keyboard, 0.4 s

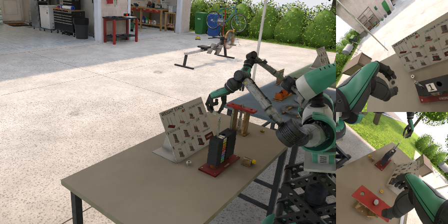R 540 577 1966, 2 100 -2, -55 0 -83, 76, tips 15 1 125, 21 92 126, 4 92 125, -13 93 122, -28 94 108. L 266 544 1425, 0 100 0, 91 0 -41, 20, tips 15 -30 124, 24 -64 125, 6 -65 125, -10 -43 56, -22 -42 51. Base. Camera 907, 2 37 93, 100 -5 0

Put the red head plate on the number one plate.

R> d6 f77 w4 e1 L> x15
